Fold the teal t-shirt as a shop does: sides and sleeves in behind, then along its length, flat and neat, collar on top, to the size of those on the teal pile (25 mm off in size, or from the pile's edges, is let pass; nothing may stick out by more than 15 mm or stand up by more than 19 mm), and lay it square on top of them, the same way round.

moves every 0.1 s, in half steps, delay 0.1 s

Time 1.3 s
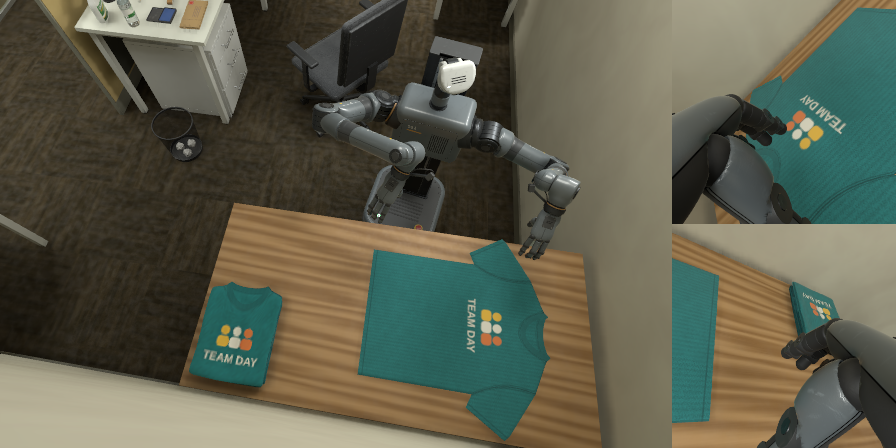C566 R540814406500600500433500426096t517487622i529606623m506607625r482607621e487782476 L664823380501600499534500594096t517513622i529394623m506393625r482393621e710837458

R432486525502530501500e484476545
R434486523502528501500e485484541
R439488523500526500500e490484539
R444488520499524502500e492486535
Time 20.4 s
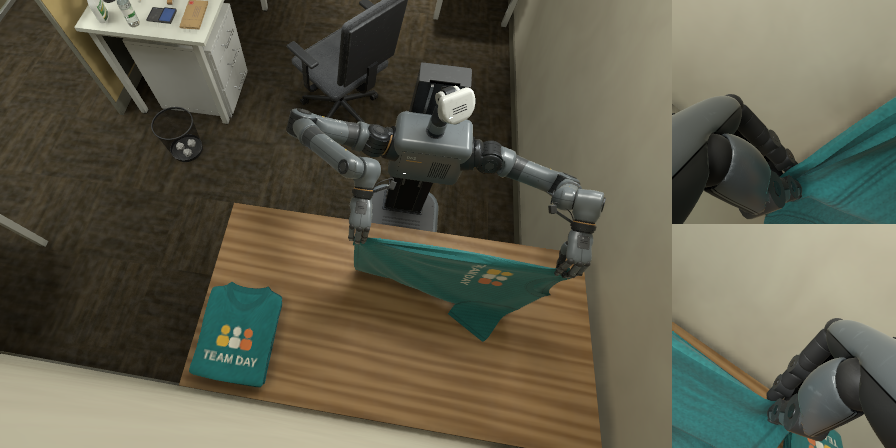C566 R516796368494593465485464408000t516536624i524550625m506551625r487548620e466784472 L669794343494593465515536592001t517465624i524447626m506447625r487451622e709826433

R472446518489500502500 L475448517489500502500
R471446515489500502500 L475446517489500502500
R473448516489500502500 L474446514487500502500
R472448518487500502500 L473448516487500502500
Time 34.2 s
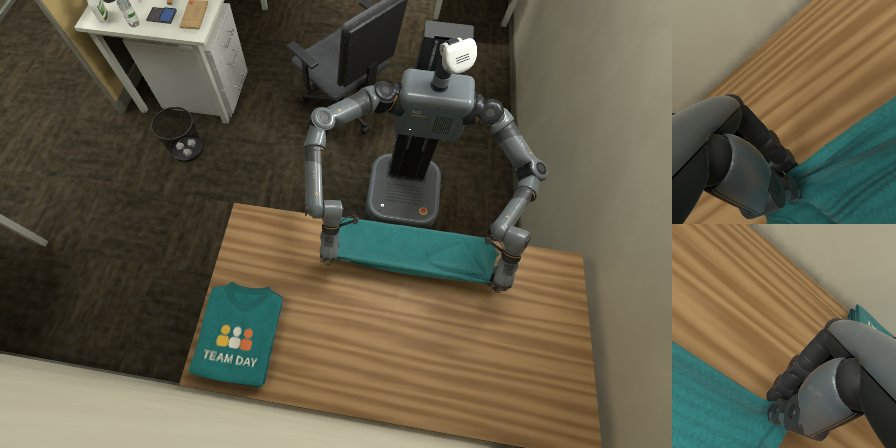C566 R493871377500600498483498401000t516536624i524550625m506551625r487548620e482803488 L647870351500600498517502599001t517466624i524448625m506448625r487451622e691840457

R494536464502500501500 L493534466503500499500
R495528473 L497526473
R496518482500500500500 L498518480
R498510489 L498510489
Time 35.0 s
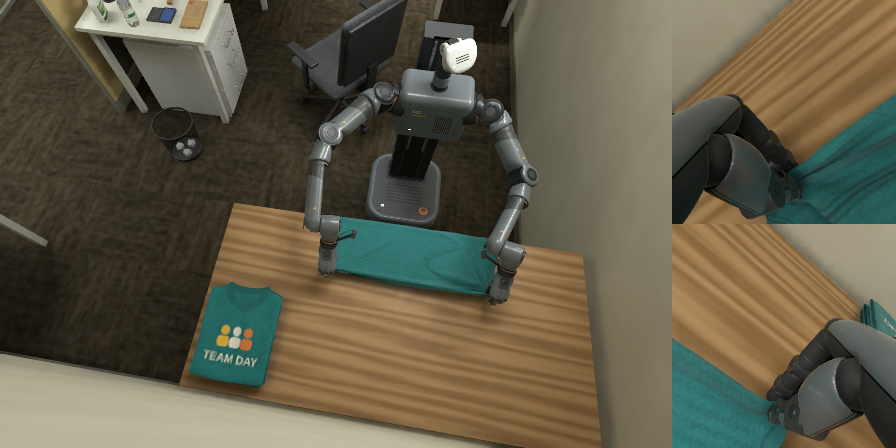C566 R492880369500600500484500401000t516536624i524550625m506551625r487548620e489812479 L645878343500600500517500599001t517466624i524448625m506448625r487451622e681841451

R500500500
hold
hold
R500498500
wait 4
R500500500
B503500500
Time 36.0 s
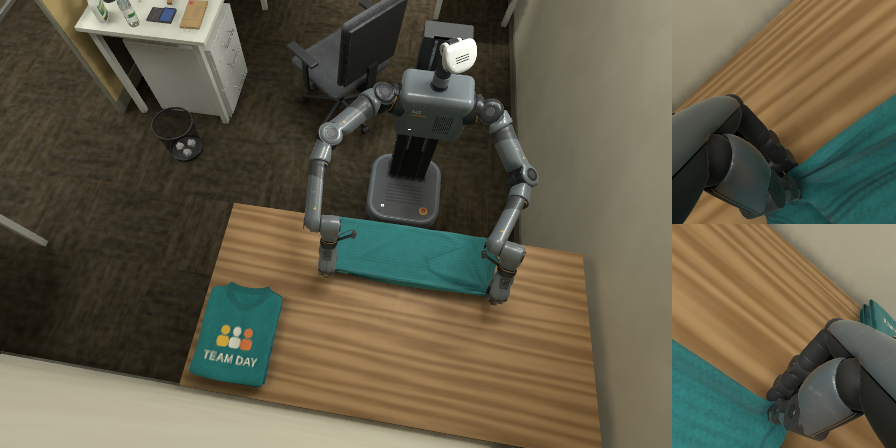C566 R492880369500600500484500401000t516536624i524550625m506551625r487548620e489812478 L645878343500600500517500599001t517466624i524448625m506448625r487451622e681841451

B511500500
B523500500
B535500501
B545500501
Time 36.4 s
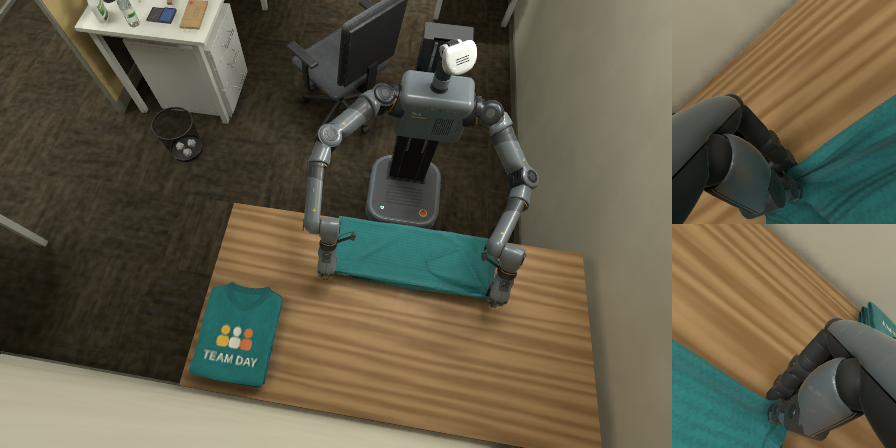C566 R491879365500600499483499401000t516536624i524550625m506551625r487548620e488812474 L644877339500600499517501599001t517466624i524448625m506448625r487451622e680841446

R499504496 B552500501
B557500501
B560500501
B560500501
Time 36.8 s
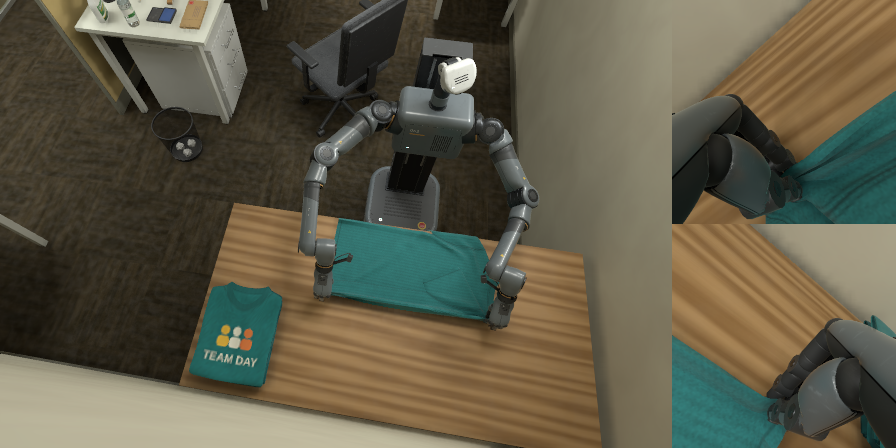C566 R488880342500600500484500401000t516536624i524550625m506551625r487548620e485812452 L641878317500600499517501599001t517466624i524448625m506448625r487451622e676841425

B557500500
B552500500
B545500500
B535500500
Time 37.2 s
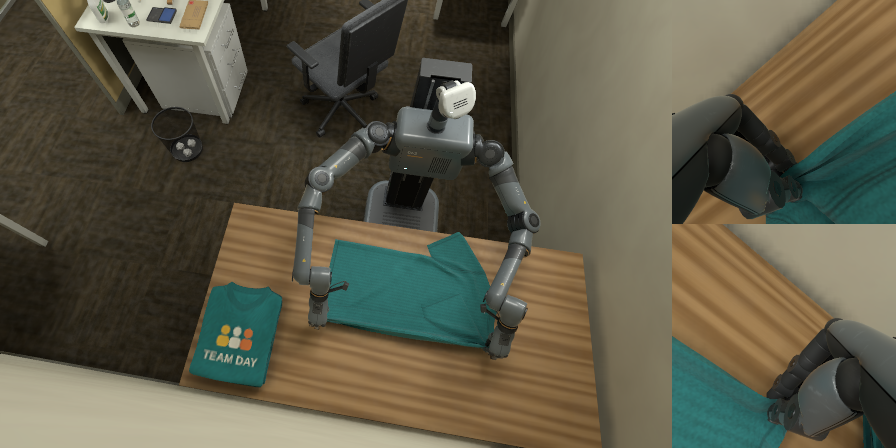C566 R484880317500600500484500401000t516536624i524550625m506551625r487548620e481812428 L637879292500600500517500599001t517466624i524448625m506448625r487451622e672841400

B523500500
L501494504500500500500 B511500500
hold
hold
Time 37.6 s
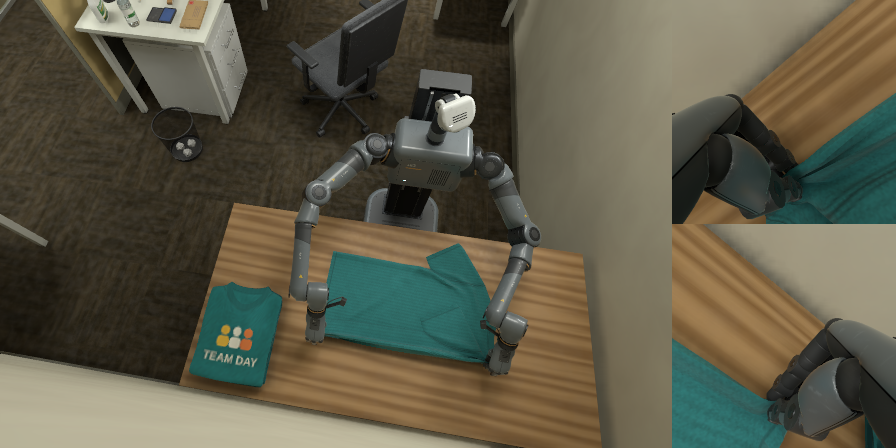C566 R482880306500600500484500401000t516536624i524550625m506551625r487548620e479812416 L635879281500600500516500599001t517466624i524448625m506448625r487451622e671841389

hold
L501502498
hold
hold
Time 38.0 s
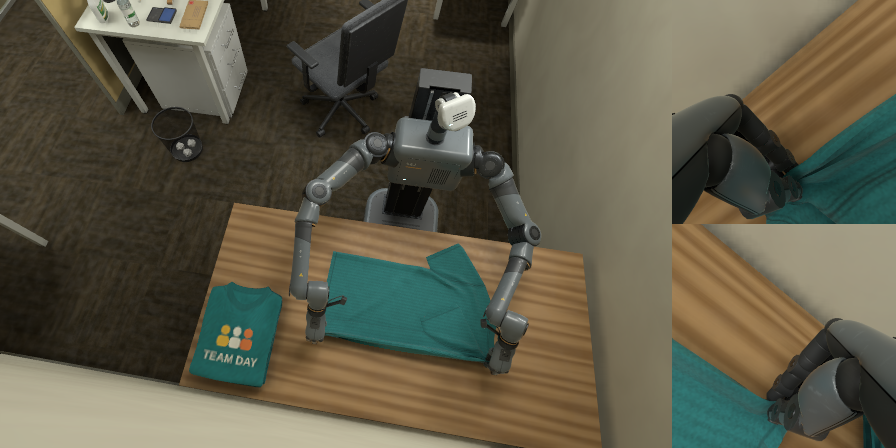C566 R482880307500600500484500401000t516536624i524550625m506551625r487548620e479812417 L635878281500600500516500599001t517466624i524448625m506448625r487451622e671841389

hold
hold
hold
R501506498 L499506497
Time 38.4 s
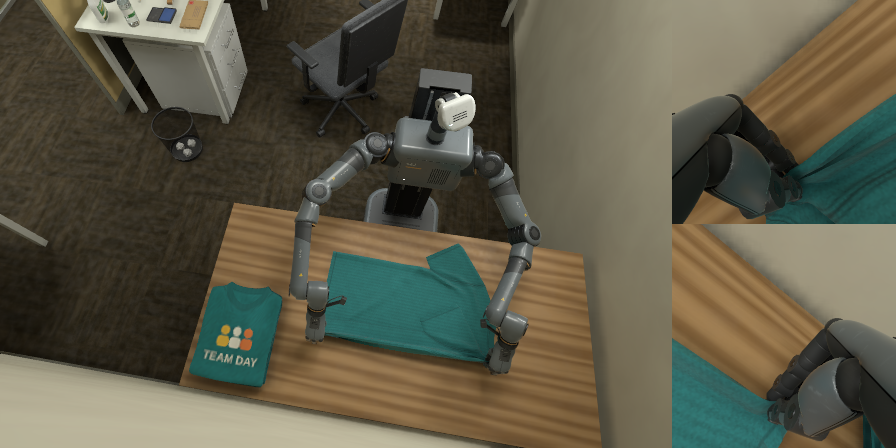C566 R482880307500600500484500401000t516536624i524550625m506551625r487548620e479812417 L635878281500600500517500599001t517466624i524448625m506448625r487451622e670841389

R499514497 L499512497
R499520496 L499518496
R499522496 L498522493
R499520496 L498520493
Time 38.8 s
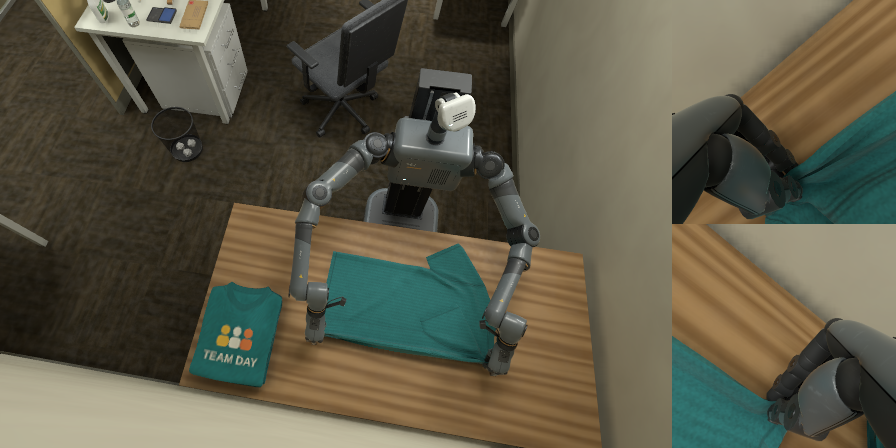C566 R482882306500600500484500401000t516536624i524550625m506551625r487548620e480814416 L635880281500600500517500599001t517466624i524448625m506448625r487451622e669842389

R499516496e505522498 L498516495
R501510498500502500500e502516501
Re500510500 L500502500
hold
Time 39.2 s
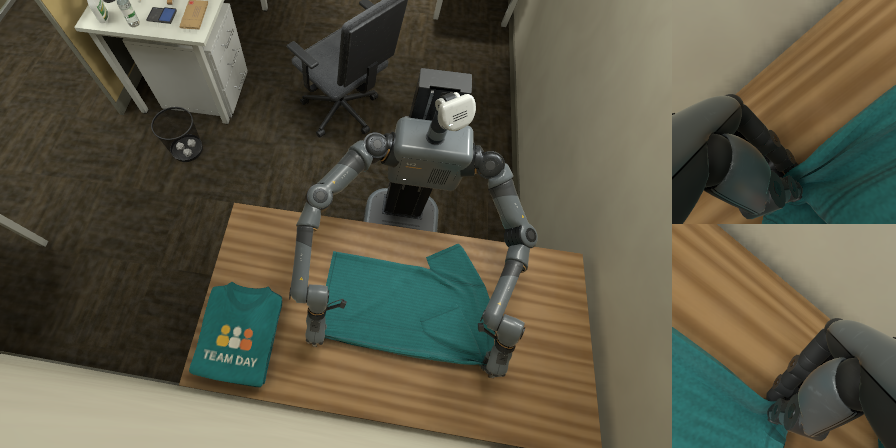C566 R482886305500600500483500401000t516536624i524550625m506551625r487548620e481818415 L635884279500600500517500599001t517466624i524448625m506448625r487451622e668842389

hold
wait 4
Rt505532485i498481491m500491495r500502501 Lt504467485i498520491m500509495r500499500
Rt503514494i500501499m500504498r499512502 Lt502485494i500504497m500497498r499489501
Rt502491499i502518500m500522501r498523502 Lt500509499i501484500m500482500r498479500
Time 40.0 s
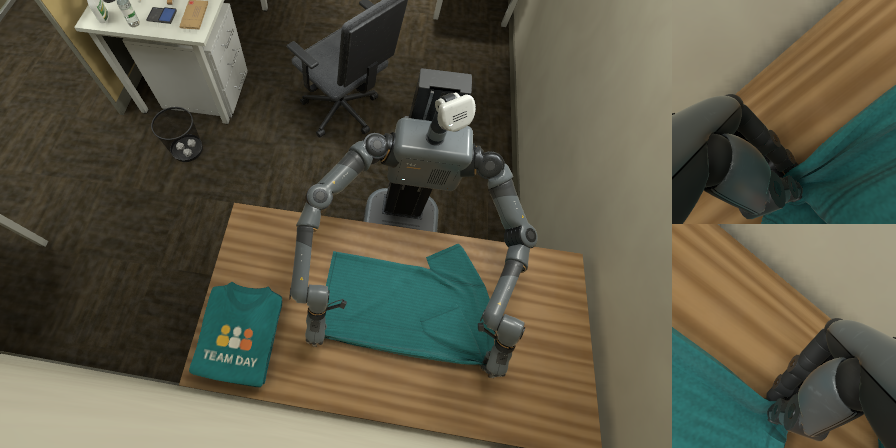C566 R482886305500600500483500401000t516536624i524550625m506551625r487548621e481818415 L635884279500600500517500599001t517466624i524448625m506448625r487451622e668843389

Rt501480500i502524500m500525501r498524501 Lt500519500i502479500m500480500r498477500
Rt501475501i502521499m500518499r499514499 Lt500522501i502477499m500484500r499486499
Rt500485501i501513500m500508499r499508498 Lt500513500i501487499m500490500r499491499
Rt500495500i500505500 Lt500504500i500495499
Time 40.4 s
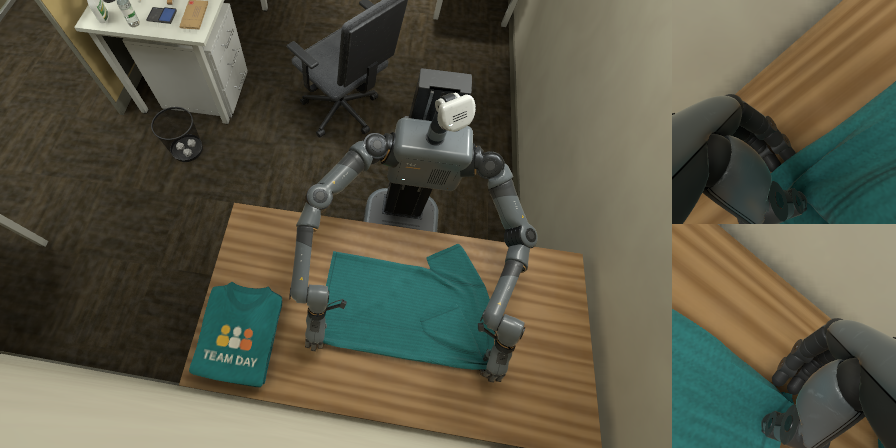C566 R482886305500600500483500401036t517521623i526572625m506575625r485573622e481818415 L635884279500600500517500599036t517480624i526428625m506428625r485428622e668843389

Ri500501500
Rt500501500 Lt500499500i500501500
Rr500501500
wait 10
R500496500 L500496500
R501488498e499504502 L501488498
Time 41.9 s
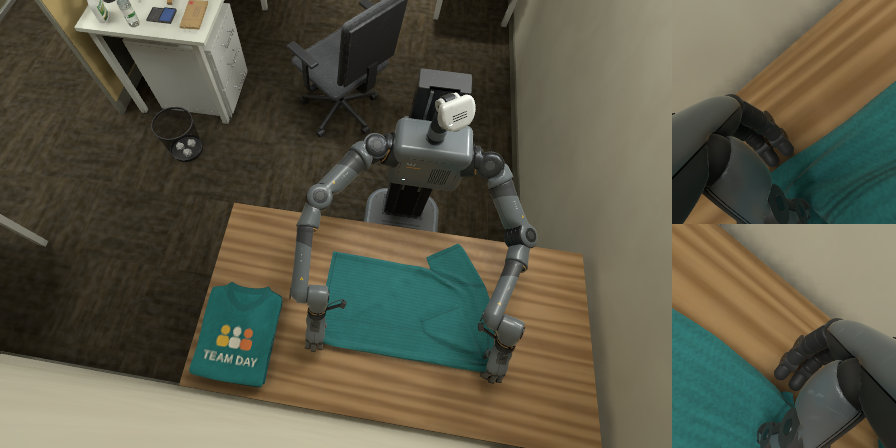C566 R482886305500600500483500401044t517517624i526577625m506577625r485577621e481818415 L635884279500600500517500599044t517483623i526423624m506423625r485423621e668843389

R499476497e497510501 L499476497
R498464499500498500500e496502501 L499464497
R500454500e495494502 L499454497
R501448498e497484503 L501448498
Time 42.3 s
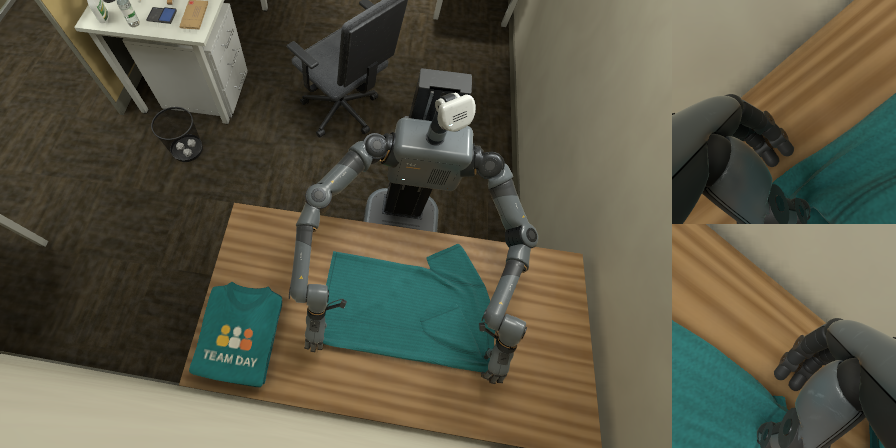C566 R482881305500600500483500401044t517517624i526577625m506577625r485577621e480819416 L635879279500600500517500599043t517483623i526424624m506423625r485423621e668841388

R501450503 L501448503
R501450509 L502450507
R504452514 L504452514
R505454521 L505452521
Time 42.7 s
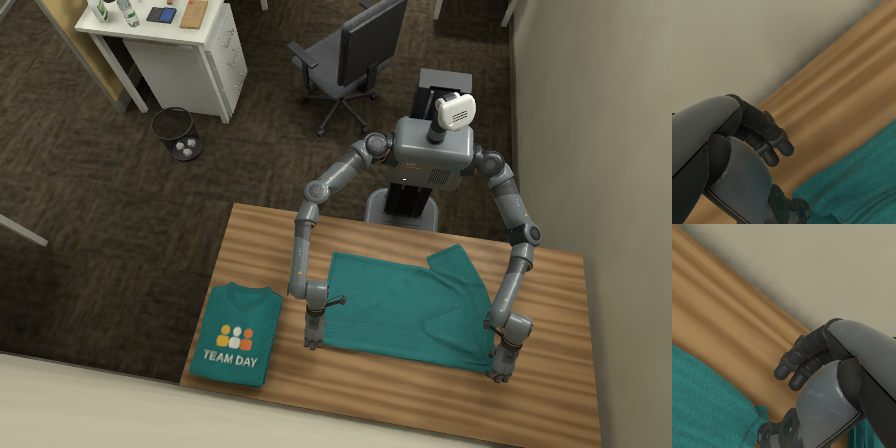C566 R482870305500600500484499401044t517517624i526577625m506577625r485577621e479815417 L635869279500600500517500599043t517483623i526424624m506423625r485423621e669837387

R505460523 L505462523
R502472518 L504474518
R501486509 L500486511
R501496504503500499500
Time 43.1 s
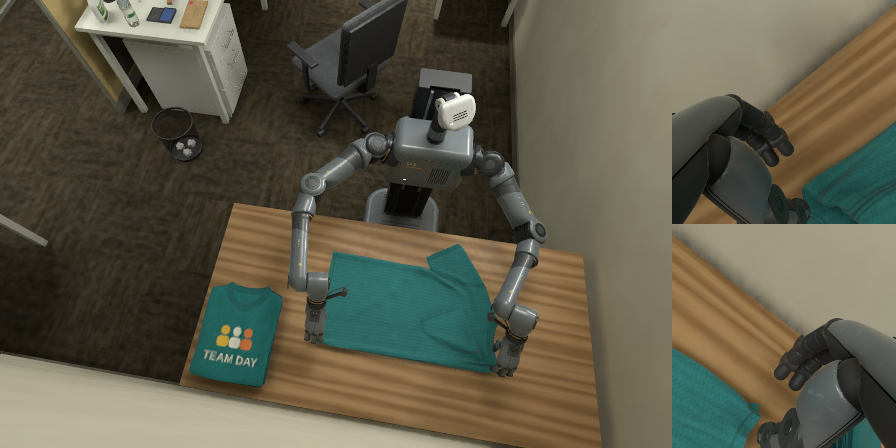C566 R483862310500600499483499401044t517517624i526577625m506577625r485577621e475810421 L636860284500600500517500599043t517483623i526424624m506423625r485423621e673835389

hold
L500500500
hold
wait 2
R500492500 L500492500
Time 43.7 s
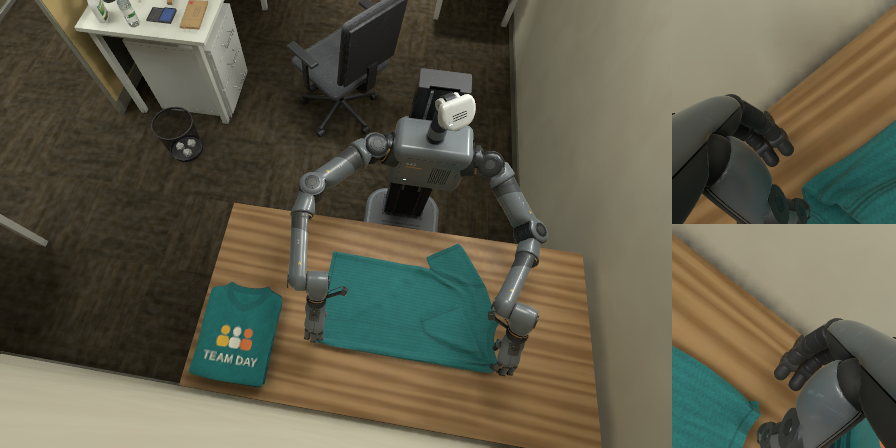C566 R483861310500600500483500401044t517517624i526577625m506577625r485577621e475810422 L636859284500600500517500599043t517483623i526424624m506423625r485423621e673835389

R500476500e500478500 L500476500e501476498
R500458500e500460500 L502460501e503458499
R500448500e500452500 L501448503e501452498
R499450502e500456500 L499450502e498454499
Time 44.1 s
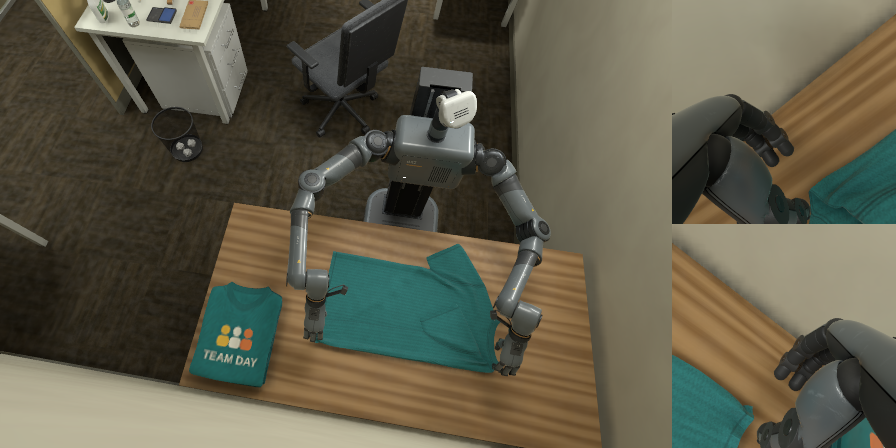C566 R483855310500600500483500401044t517517624i526577625m506577625r485577621e475805422 L636853284500600500517500599043t517483623i526424624m506423625r485423621e673830389

R500454500e500456500 L498454499e498454499
R500458500e500456500 L500456500e500456500
R502456501e500456500 L500458500e500456500
R502464501e500460500 L502466501e500460500
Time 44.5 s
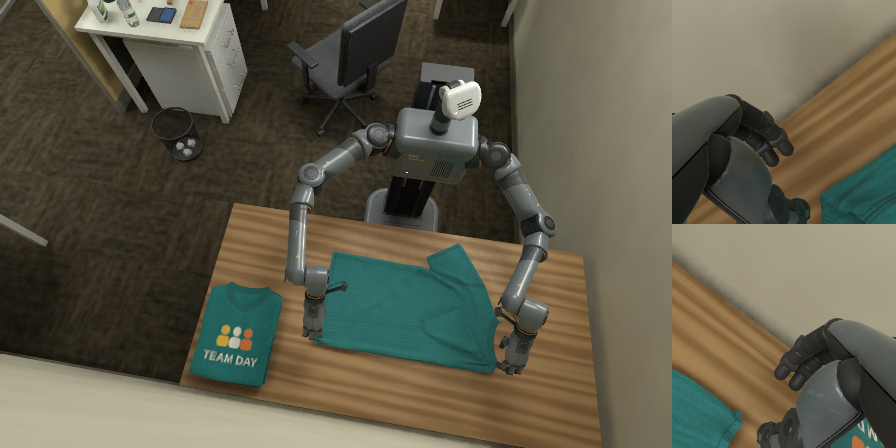C566 R483845310500600500483500401044t517517624i526577625m506577625r485577621e475795421 L635843284500600500517500599043t517483623i526424624m506423625r485423621e673820388

R500482500e500474500 L502482501e501472498
Le501490498
hold
hold
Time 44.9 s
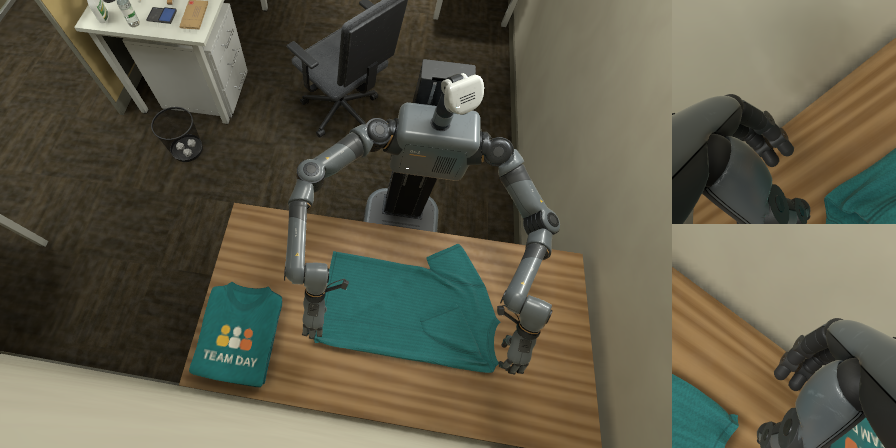C566 R483841310500600500483500401044t517517624i526577625m506577625r485577621e475790421 L636840284500600500517500599043t517483623i526424624m506423625r485423621e674814389

L499496502
hold
B496500500
B487500500
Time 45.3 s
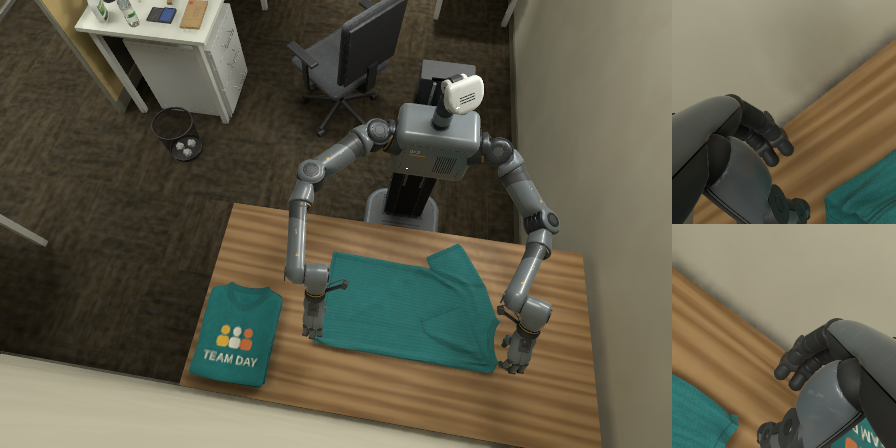C566 R483841310500600500483500401044t517517624i526577625m506577625r485577621e475790421 L636839284500600500517500599043t517483623i526424624m506423625r485423621e674814389

B475500500
B464500500
B454500500
B446500500
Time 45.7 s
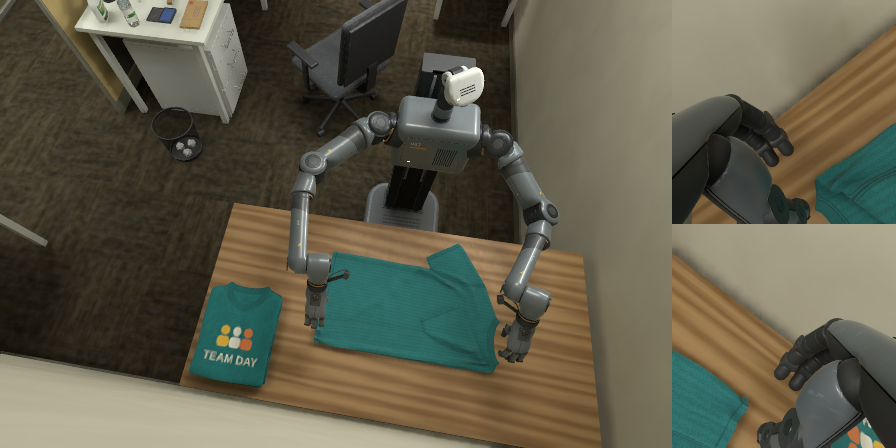C566 R485842321500600501483501401044t517517624i526577625m506577625r485577621e477790431 L638840296500600500517500599043t517483623i526424624m506423625r485423621e675814398

B440500500
B437500500
B435500500
B435500500
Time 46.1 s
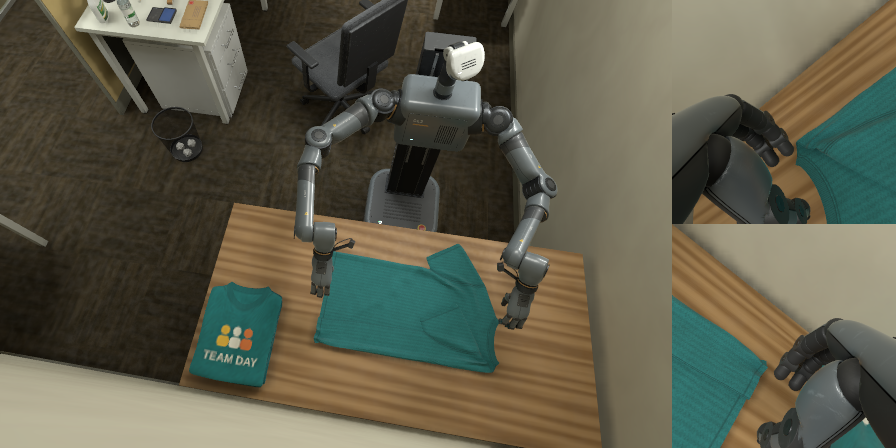C566 R489841348500600501484501401044t517517624i526577625m506577625r485577621e481790456 L642840322500600500517500599043t517483623i526424624m506423625r485423621e679814423

B439500500
B443500500
B450500500
L499504496 B459500500
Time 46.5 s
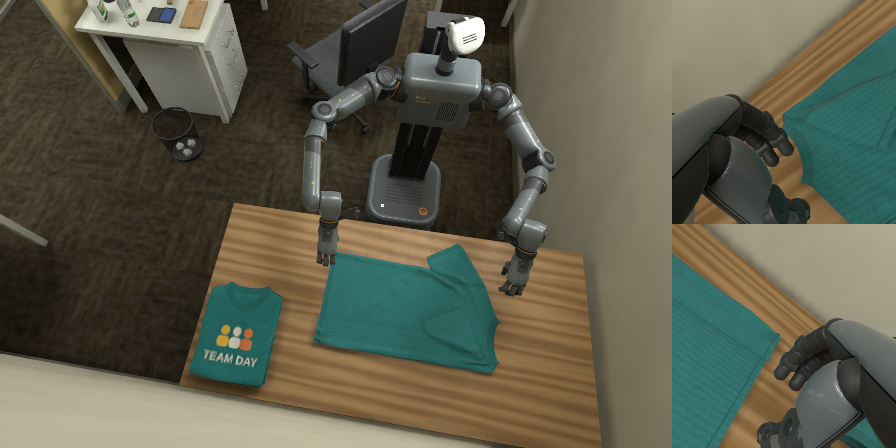C566 R493841374500600500484500401044t517517624i526577625m506577625r485577621e485790482 L646839349500600500517500599043t517483623i526424624m506423625r485423621e684814450

B469500500
B480500500
B491500500
hold
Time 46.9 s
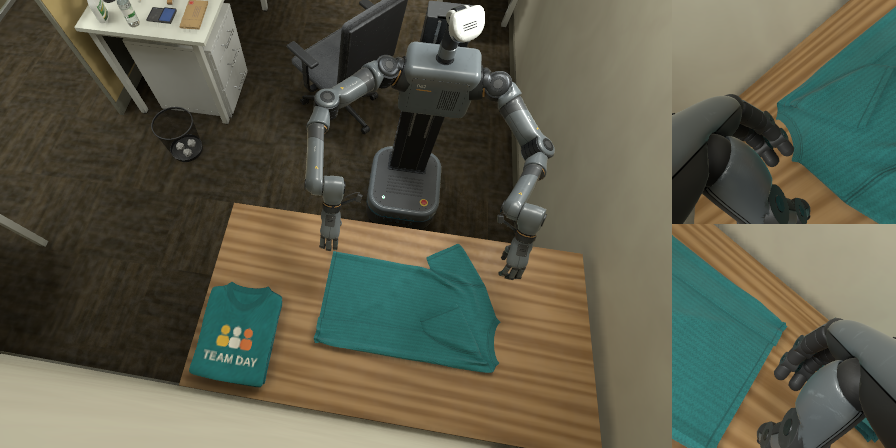C566 R495841386500600500483500401044t517517624i526577625m506577625r485577621e488790497 L648839361500600499517501599043t517483623i526424624m506423625r485423621e686815464

hold
hold
hold
hold
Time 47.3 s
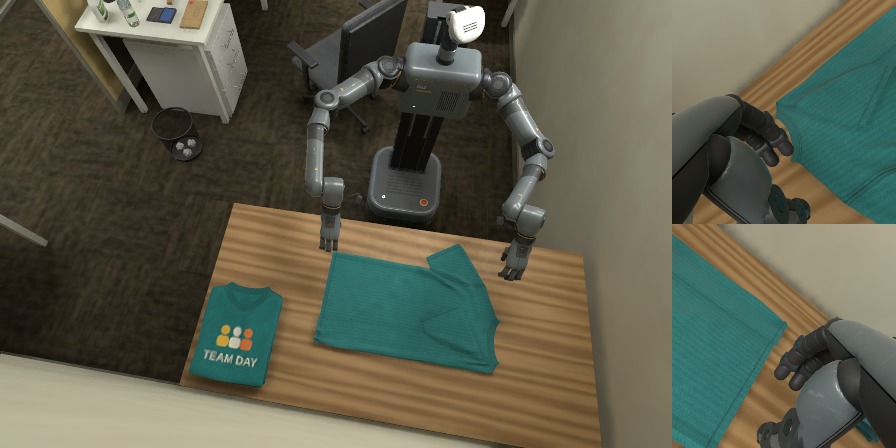C566 R495841385500600501483501401044t517517624i526577625m506577625r485577621e488790497 L648840360500600500517500599043t517483623i526424624m506423625r485423621e686815464

hold
hold
R501506498 L497504503
R500510500 L494510511500502500500
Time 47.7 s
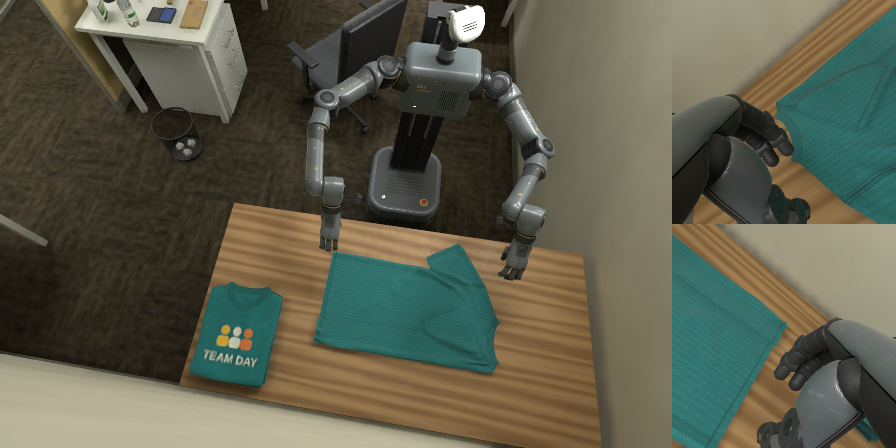C566 R495841386500600500484500401044t517517624i526577625m506577625r485577621e488790497 L648840360500600500517500599043t517483623i526424624m506423625r485423621e686814464

R502518501 L489518519500504500500
R503528499 L484526526500506500500
R503540497 L478536532500508500500
R501546496 L474542537500510500500
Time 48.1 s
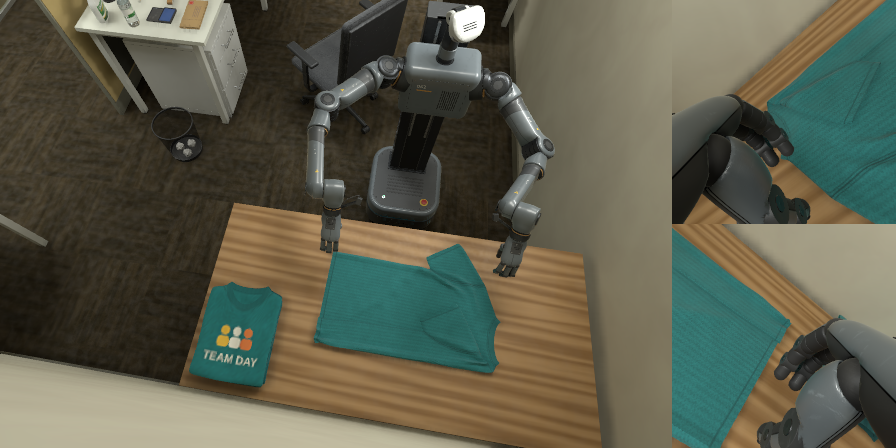C566 R496846385500600500484501401044t517517624i526577625m506577625r485577621e488791497 L645844365500600500520500598043t517483623i526424624m506423625r485423621e688817467

R501548498 L473546541500510500500
R503550499 L472546543502510501500
R505548498 L472546543502512501500
R503548497 L473544541500512500500
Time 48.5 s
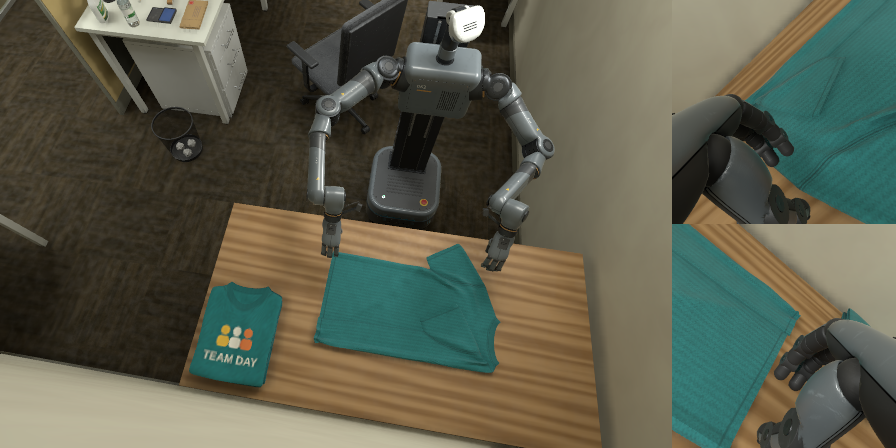C566 R496857385500600501484501401044t517517624i526577625m506577625r485577621e489796495 L639854373500600500528500596043t517483623i526424624m506423625r485423621e692823471

R503548497 L473546541499510502500
R503548497 L472546543499510502500
R501548496 L472544543502510501500
R503546497 L473542541502510501500
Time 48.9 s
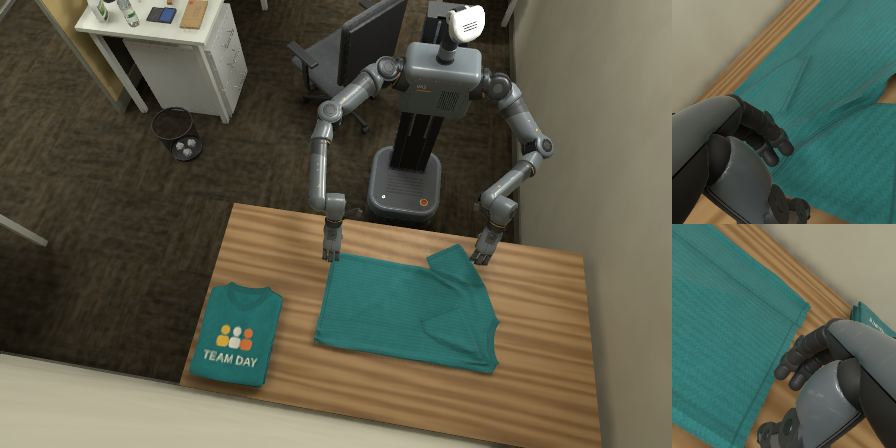C566 R497867384500600500484501401044t517517624i526577625m506577625r485577621e491801494 L633864382500600499535501594043t517483623i526424624m506423625r485423621e695829477

R503542497 L477540536500508500500
R503534499 L479532529500508500500
R500522500 L486520521
R500514500 L493514513
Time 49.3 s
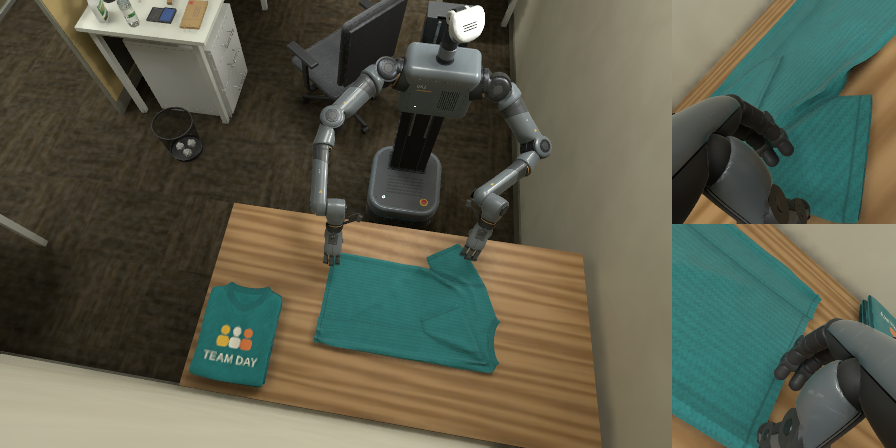C566 R497876384500600501484501401044t517517624i526577625m506577625r485577621e493805492 L628872389500600500541500591043t517483623i526424624m506423625r485423621e696833480

L496506505500502500500
hold
hold
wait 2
R500506500 L497508501
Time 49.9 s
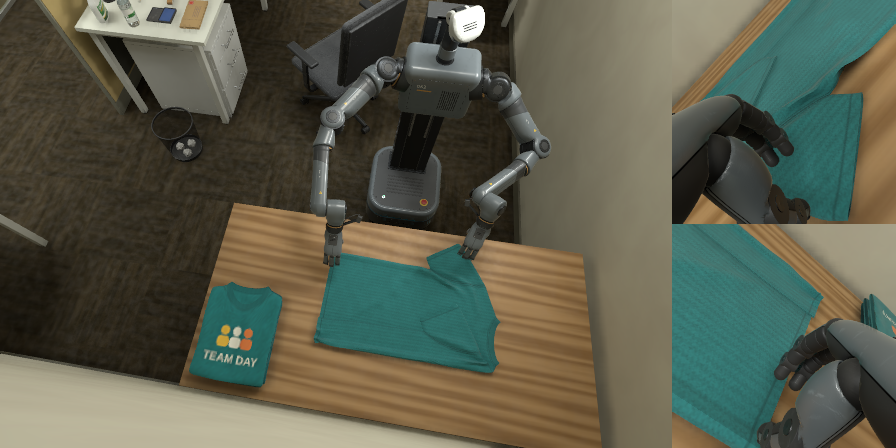C566 R497877383500600500484500401044t517517624i526577625m506577625r485577621e493806492 L627873390500600500542500591043t517483623i526424624m506423625r485423621e696834481

R501514498499502502500 L494516500500498500500
R501522498 L490526499
R501528498 L487534500
R501532498 L485538499500498500500
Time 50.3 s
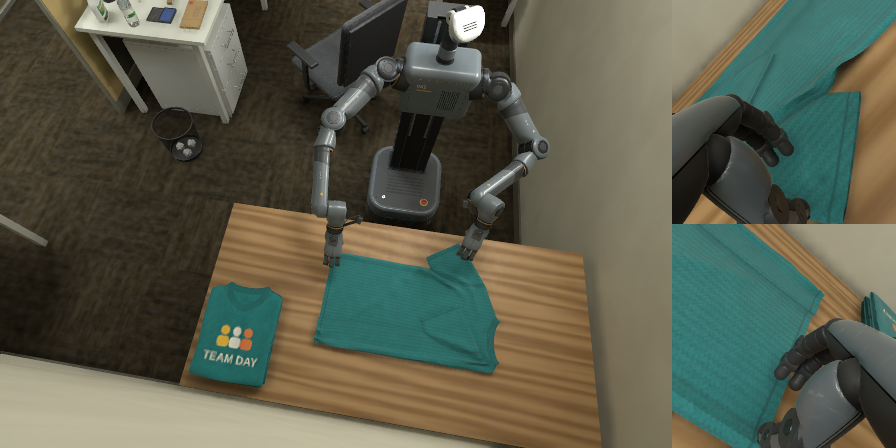C566 R497880383500600500483500401044t517517624i526577625m506577625r485577621e494807491 L626877390500600500541500591043t517483623i526424624m506423625r485423621e694835481

R501530498 L485536499
R500524500 L487528500e490508499
R500516500 L494520500e494502498
R500508500 L497510501500498500500
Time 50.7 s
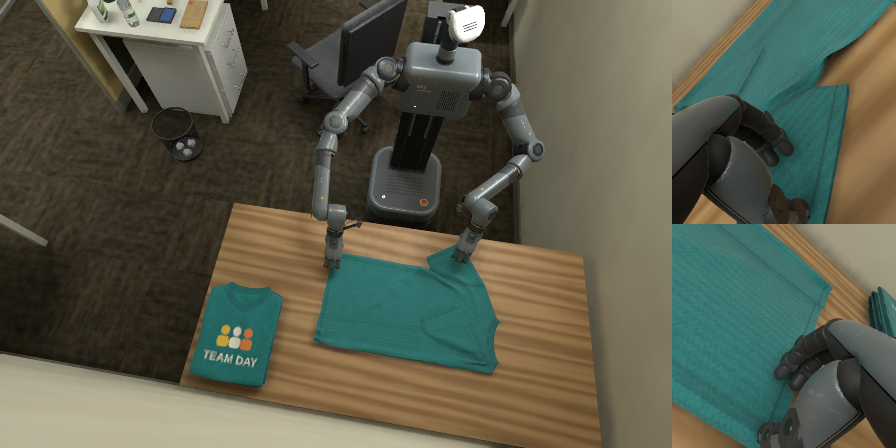C566 R498886383500600500483500401044t517517624i526577625m506577625r485577621e496811490 L623884390500600500540500592043t517483623i526424624m506423625r485423621e691838481

hold
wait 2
L500500500
R500504500 L500504500
R500506500 L500506500
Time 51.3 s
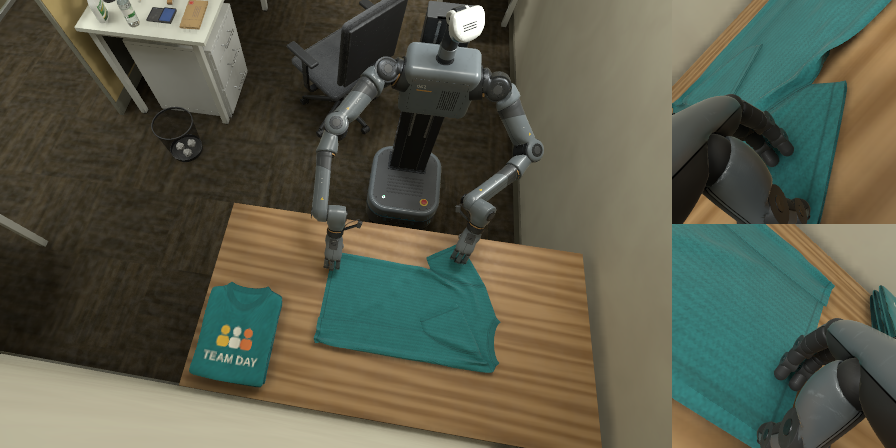C566 R498887383500600500483500401044t517517624i526577625m506577625r485577621e497811490 L623886390500600500539500592043t517483623i526424624m506423625r485423621e691838481

R500508500 L500506500
R500506500 L500506500
R499506502 L500508500
R499506502 L500508500
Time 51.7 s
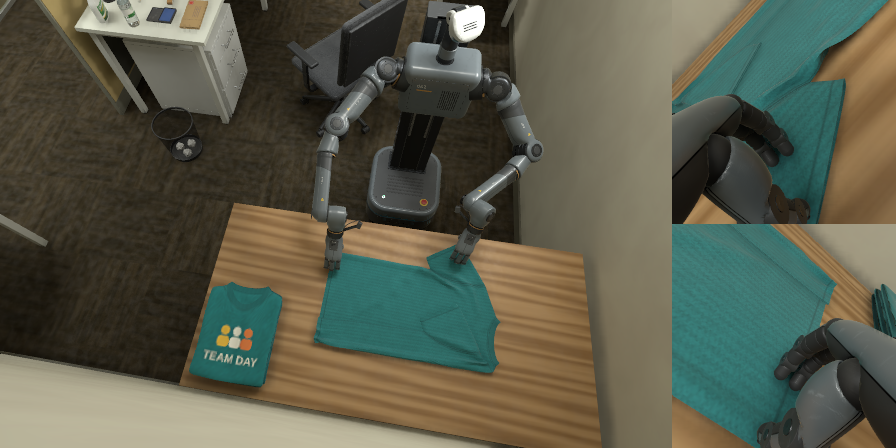C566 R498889383500600500483500401044t517517624i526577625m506577625r485577621e497812490 L623887390500600500540500592043t517483623i526424624m506423625r485423621e691839481

R498508499 L500508500
R498508499
R500510500500500500500t499500500 L500508500
Li500499500
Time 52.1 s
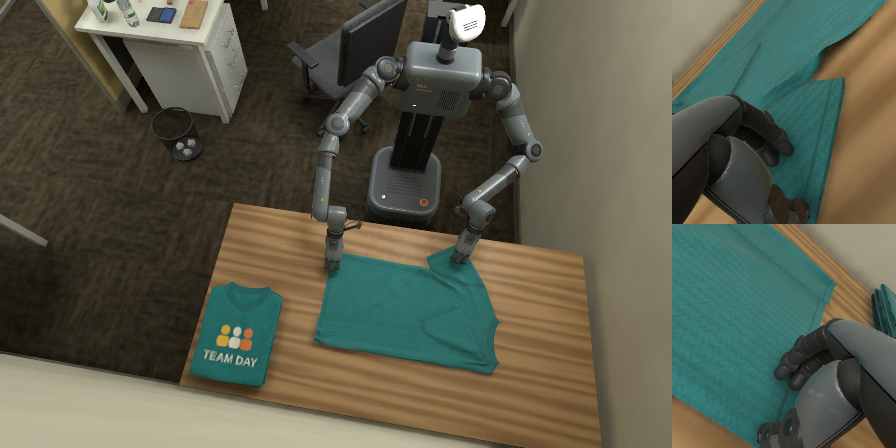C566 R498889383500600500483500401044t517516624i526577625m506577625r485577621e498813490 L623887390500600500540500592043t517483623i526424624m506423624r485423621e690839481

L500510500
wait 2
Rt500505500i500495500m500495500r500495500 Lt500495500i500504500m500505500r500505500
hold
Ri500495500m500495500r500495500 L500508500i500504500m500505500r500505500
Rt500505500i500495500m500495500r500495500 Lt500496500i500504500m500505500r500505500
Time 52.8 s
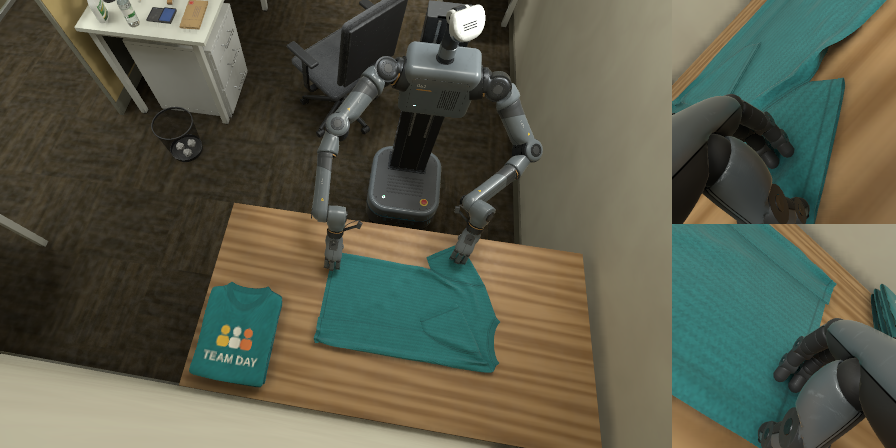C566 R498889383500600499483499402039t517518624i526574625m506574625r485573621e498813490 L622887390500600500540500592039t516481623i526426624m506426624r485427621e690839481

Ri500495500m500495500r500496500 Lt501496500i500504500m500505500r500505500
Rt500505500i500495500m500495500r500495500 L502510501t501496500i500504500m500505500r500505500
Rt500505500i500495500m500495500r500496500 Lt500495500i500504500m500505500r500505500
Rt500506500i499495500m500495500r500496500 Li500504500m500505500r500505500
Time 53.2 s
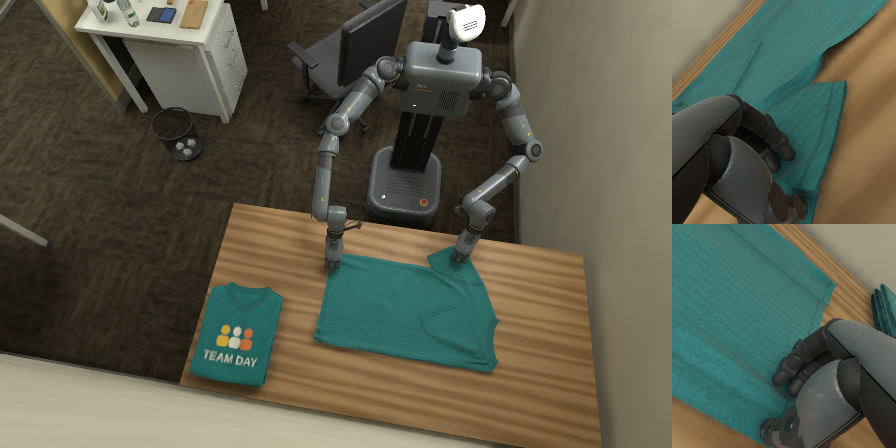C566 R498889383500600499483499402031t517521624i525568625m506568625r486568621e498813490 L622887390500600500540500592031t516479624i526430624m506431624r486433621e690839481

Rt500506500i499494500m500495500r500496500 Lt500495500i500504500m500505500r500505500
Rt500506500i499494500m500495500r500496500 Lt500495500i500504500m500505500r500505500
Rt500506500i499494500m500495500r500496500 L501510498t501494500i500504500m500505500r500505500
Rt501507500i499493500m500495500r500496500 Lt501494500i500504500m500505500r500505500
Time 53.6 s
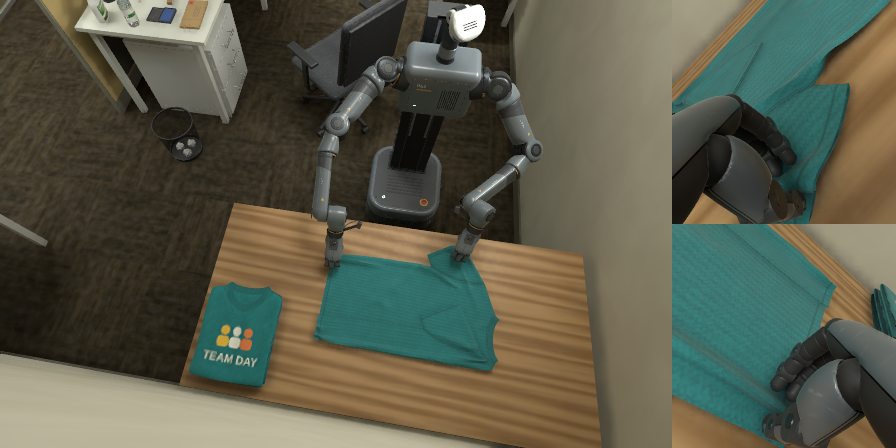C566 R498889383500600499483499402020t516526624i525562625m506562625r486563621e498813490 L622887390500600500540500592023t516475624i525435624m506437625r486439621e690839481

Rt501507500i499493500m500495500r500495500 Lt501494500i500504500m500505500r500505500
Rt501507499i499493499m500495500r500495500 Lt500494500i500504500m500505500r500505500
Rt500507499i499492499m500495500r500495500 L500508500t500494500i500504500m500506500r500505500
Rt500507500i499493499m500494500r500495500 Lt500493499i500505500m500506499r500505500
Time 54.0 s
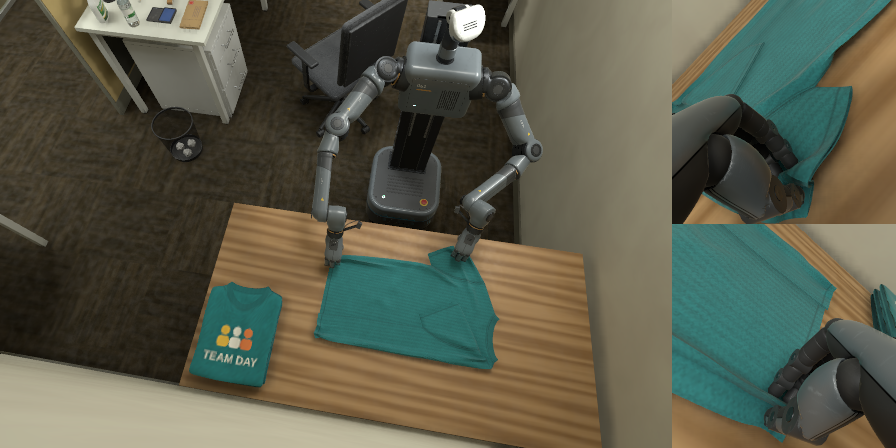C566 R498889383500600499483499402007t517532624i524555625m506556625r487557621e498813490 L622887390500600500540500592012t517470624i525440625m506442625r487445621e690839481

Rt500506500i499494499m500494500r500495500 Lt500493499i500505500m500506499r500506500
R499510502t500502499m500494499r500495500 L502510501t500494500i500505500m500506500
Rt501511496i499492497m500496498r500495500 Lt500495500i500505500m500505500
Rt503525491i499486494m500493496 Lt501494500i499506500m500505500
